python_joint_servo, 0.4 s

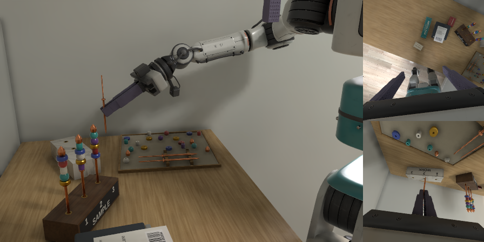R joints 108 138 -118 109 -83 22 -28, 319 -656 139, 84 -22 -50, 25 97 0, 4. L joints 130 2 -92 77 -51 98 -103, 369 -51 403, 0 0 -100, 0 -100 0, 128. Torso joints 381. Base. Camera 770 158 416, -63 -71 -32, -75 66 0
right.servo_j([1.883, 2.415, -2.061, 1.898, -1.457, 0.383, -0.489])
right.gripper.move(0.004)
left.servo_j([2.272, 0.038, -1.604, 1.341, -0.883, 1.716, -1.797])
left.gripper.move(0.128)
torso.move(0.381)
base.move(0.000, 0.000, 0.000)

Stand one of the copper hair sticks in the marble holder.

right.servo_j([1.957, 2.286, -2.098, 1.743, -1.399, 0.396, -0.530])
right.gripper.move(0.000)
